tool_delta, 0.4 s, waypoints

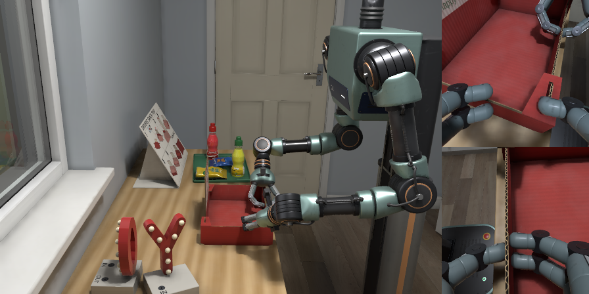R 155 696 1365, -2 73 -68, -100 0 2, 0, tips 0 -15 128, 12 2 129, -12 2 129. L 124 662 1194, -25 61 75, 95 3 30, 44, tips 0 31 129, 12 -30 130, -12 -30 131. Base. Camera 1485, 0 32 95, 100 -1 0

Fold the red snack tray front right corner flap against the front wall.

R527526451493505505525t500487501i500518501m500517501 L497500502501500501499t500500501i500501501m500500500 B500500500
